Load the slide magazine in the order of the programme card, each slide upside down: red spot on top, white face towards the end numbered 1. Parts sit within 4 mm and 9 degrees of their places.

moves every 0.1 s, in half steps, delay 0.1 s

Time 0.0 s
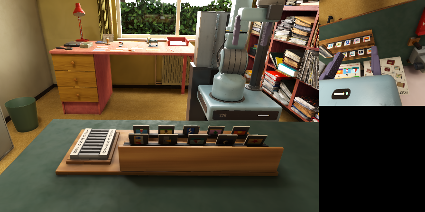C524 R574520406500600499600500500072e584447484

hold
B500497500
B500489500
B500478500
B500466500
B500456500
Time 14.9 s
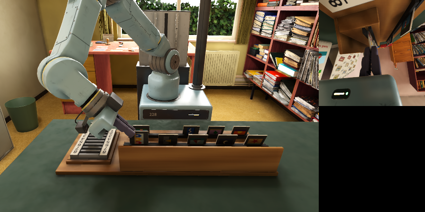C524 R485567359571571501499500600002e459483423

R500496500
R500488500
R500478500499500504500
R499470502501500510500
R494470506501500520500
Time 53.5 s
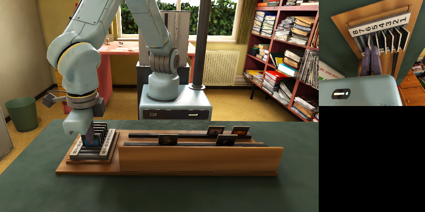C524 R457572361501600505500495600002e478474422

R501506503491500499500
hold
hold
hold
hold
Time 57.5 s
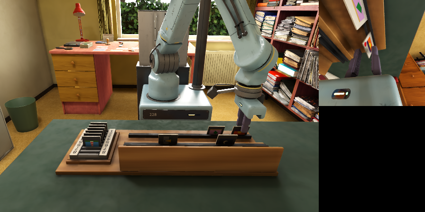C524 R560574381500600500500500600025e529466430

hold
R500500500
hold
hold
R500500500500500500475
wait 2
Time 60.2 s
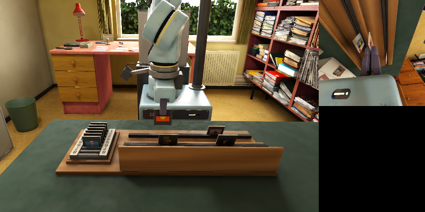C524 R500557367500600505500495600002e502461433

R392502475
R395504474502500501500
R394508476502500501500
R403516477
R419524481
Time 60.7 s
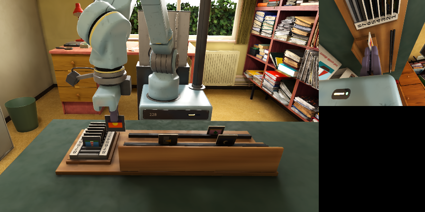C524 R468559359500600507500493600002e487469425

R442528486502500501500
R468528494
R488522497
R496512499
hold
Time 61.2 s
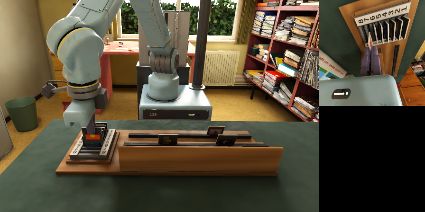C524 R460565357499600508500492600002e482474420

hold
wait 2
R491512499501500498500
R484522499499500497500
R487524498
R497518501
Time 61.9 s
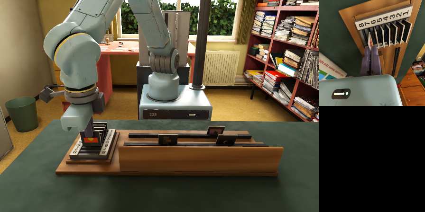C524 R458568357501600508500492600002e480476419

R500516500
R499516502
R499516502496500499500
R501514503490500501500
R501508503490500501500
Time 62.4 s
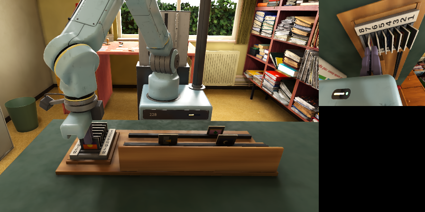C524 R457573357501600505500495600002e479476419

R501506503493500500500
R499504502496500499500
hold
hold
R500502500500500500519
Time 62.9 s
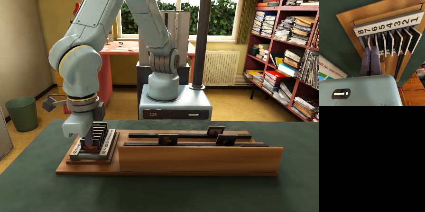C524 R457573358501600500499500600002e479475420

hold
hold
hold
hold
hold
R500496500
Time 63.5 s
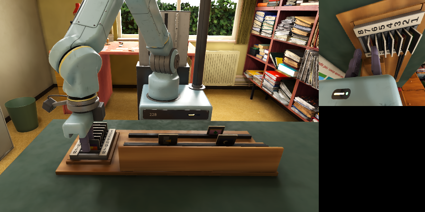C524 R457574358501600500499500600025e479475420

R500490500
R504482501
R521474501
R542470501
R572474499
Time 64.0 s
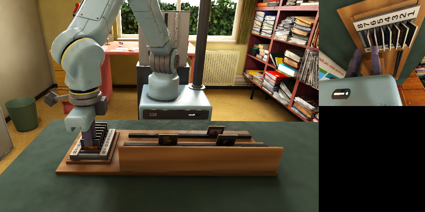C524 R460569358501600500500500600025e480473422

R594482499
R604488501
R606490502
R607492501
R607494501502500501500
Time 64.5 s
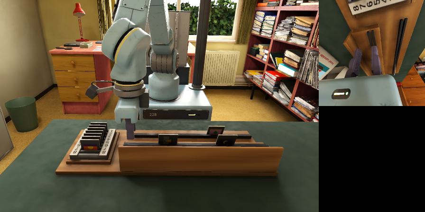C524 R490565358501600500499500600025e495467425

R608494499
R608492499e557494501
R607492501
R609494502
R607496501
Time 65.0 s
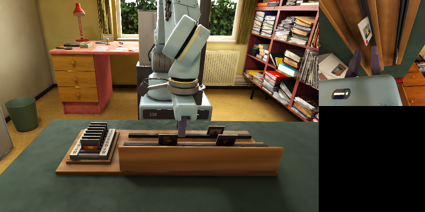C524 R516563359500600500499500600025e507466425

R604498501
R593502501499500502500
R577508500
R546518499
R520524499
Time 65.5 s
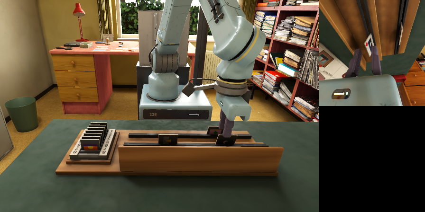C524 R541564359500600500499500600025e519468424

R506518499
R503508499
R500502500
hold
hold
hold
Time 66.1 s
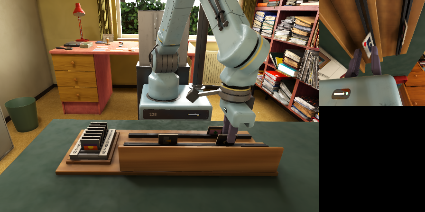C524 R542567359500600500499500600025e521470422

R500500500500500500475
hold
hold
hold
hold
hold
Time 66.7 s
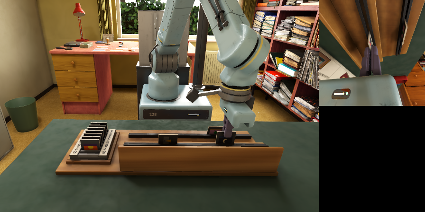C524 R542567359500600500499500600002e521470422

R500498500
R500492500
R498480499
R493462500
R484450499
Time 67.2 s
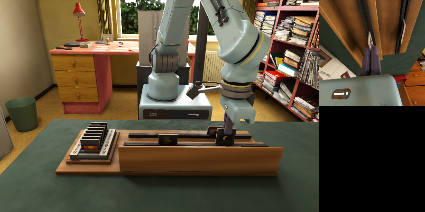C524 R542564359500600500499500600002e521469423

R458446499503500499500
R431452496
R409466493503500499500
R399484494
R395494493503500499500
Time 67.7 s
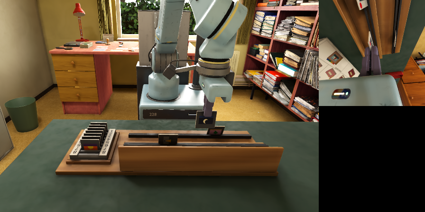C524 R525552358500600502499498600002e513464428

R396498494503500499500
R396500494
R396500494502500501500
R396500494504500501500
R396500494e463514488
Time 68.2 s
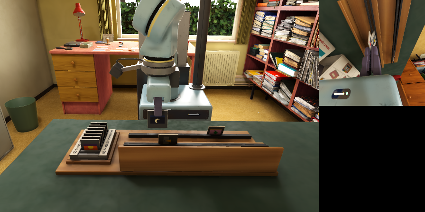C524 R497552356500600504499496600002e501465427

R395502493e463516488
R396506494502500501500
R402518493
R408532495503500499500
R430546497
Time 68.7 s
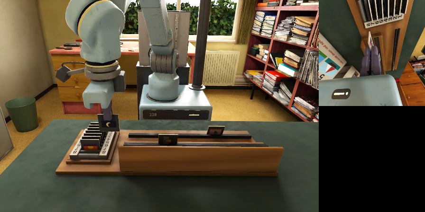C524 R469554354500600506499494600002e490470423

R453556498502500501500
R479548499
R491534499
R498518499
R500508500
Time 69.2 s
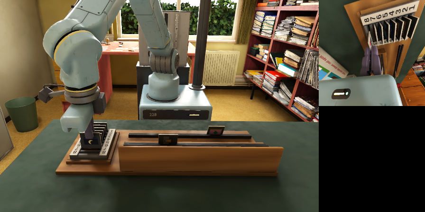C524 R460566353500600507499493600002e483476418

R502502501
hold
hold
R491504499
R483510501501500498500
R487516501
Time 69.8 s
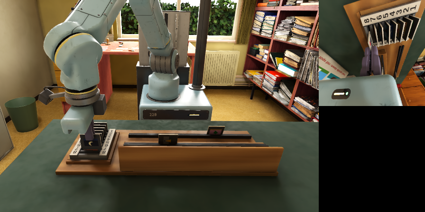C524 R459567353500600508499492600002e481477417

R496516499
R500516500
R500516500498500499500
R501514503494500501500
R499512504490500501500
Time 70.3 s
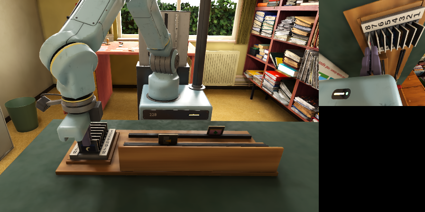C524 R458571354501600508499493600002e480479416

R501510503490500501500
R501508503491500499500
hold
hold
hold
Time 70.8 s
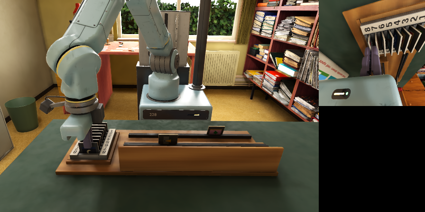C524 R458573354500600500499500600002e480477418

R500500500500500500500
hold
hold
hold
R500500500500500500519
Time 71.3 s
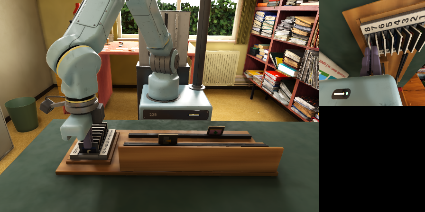C524 R458573354500600500499500600002e480477418

hold
R500502500
hold
R502502501
hold
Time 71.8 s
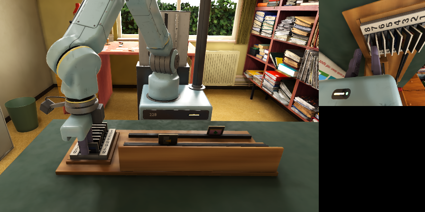C524 R458573354500600500499500600025e480477418

R500498500
R500494500
R500488500
R496478499
R486464500
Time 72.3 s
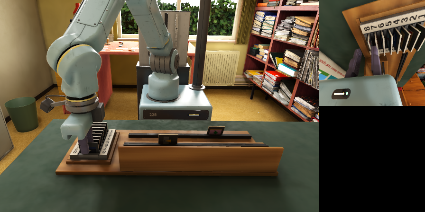C524 R458572354500600500499500600025e480476419

R471450500
R455442499
R448444499
R448452499
R458462499
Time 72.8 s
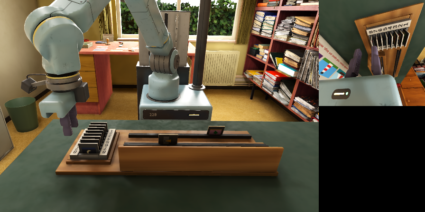C524 R448558354500600500499500600025e476474423

R469474499
R481484500
R490492501
hold
hold
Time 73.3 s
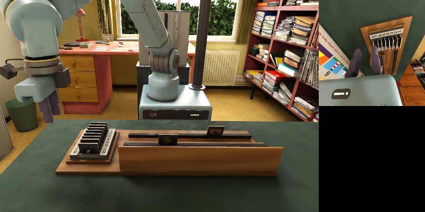C524 R442552354500600500499500600025e474474424

hold
hold
hold
hold
hold
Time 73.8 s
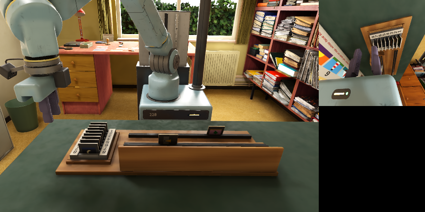C524 R442552354500600500499500600025e474474424

hold
hold
hold
hold
hold
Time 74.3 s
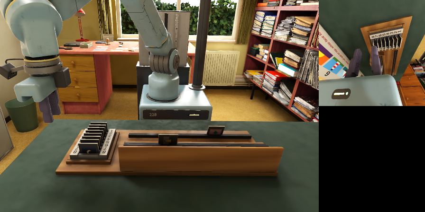C524 R442552354500600500499500600025e474474424

done
